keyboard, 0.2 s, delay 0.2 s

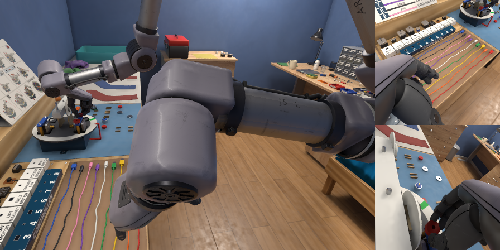R -430 429 884, -8 100 2, 53 2 85, 14, tips 12 31 123, 22 62 125, 5 58 123, -12 43 56, -28 40 50. L -30 300 287, 38 81 45, 93 -32 -19, 96, tips 15 12 123, 26 -105 124, 5 -106 125, -16 -106 122, -40 -102 103. Base. Camera 568, 2 46 89, 100 -5 0

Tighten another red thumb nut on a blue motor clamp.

R> r1 e1 x14 thumb 1 -1 1 middle 0 2 1
